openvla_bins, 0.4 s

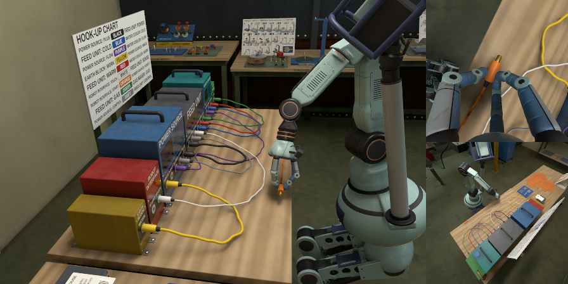R 215 143 1165, -17 99 1, -97 -17 14, 9, tips 0 -27 145, 5 1 146, -5 2 147. Base. Camera 719, -5 -89 -46

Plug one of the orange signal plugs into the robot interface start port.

69 102 104 130 166 150 42 128 129 127 127 127 126 130 127 127 128 128 128
